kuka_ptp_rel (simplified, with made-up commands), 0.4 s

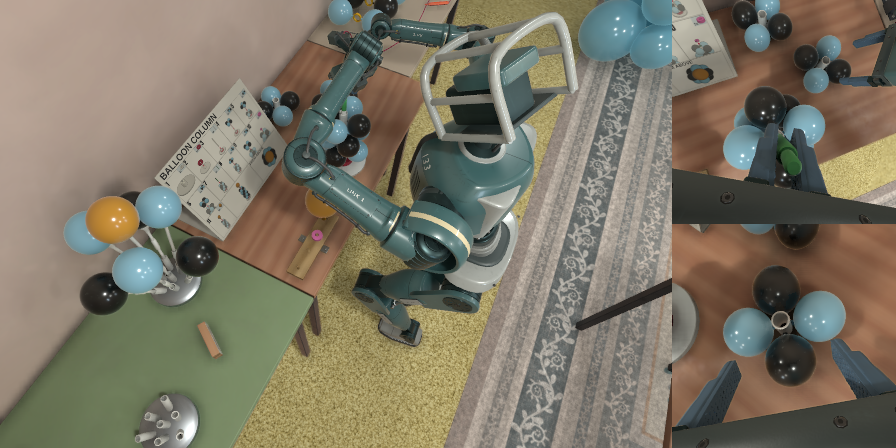R joints 51 69 -50 95 -89 70 -30, 506 -351 111, 31 35 -88, 75 -66 0, 91. L joints 108 2 -78 92 -93 89 60, 417 -122 317, 36 -22 -91, -53 -85 0, 14. Torso joints 318. Base. Camera 54 639 1144, 21 -41 -89, -89 -46 0

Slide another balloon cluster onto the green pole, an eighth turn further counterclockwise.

R: PTP_REL {A1 0.07, A2 -0.08, A3 0.01, A4 -0.16, A5 0.04, A6 0.11, A7 -0.07}
L: PTP_REL {A1 -0.32, A2 -0.37, A3 -0.50, A4 -0.25, A5 -0.28, A6 -0.19, A7 0.33}
L: GRIP(0.4)
